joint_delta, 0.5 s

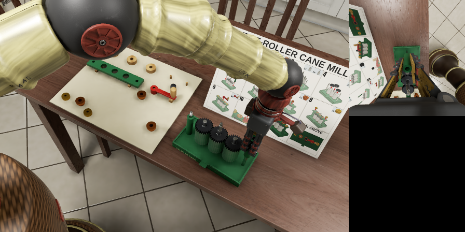R joints 7 44 19 67 0 50 -126, 749 -89 151, -1 0 -100, -88 -48 0, 20. Torso joints 258. Camera 356 -373 898, 26 51 -82, 90 -44 1

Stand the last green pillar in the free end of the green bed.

R500543515482501460499494
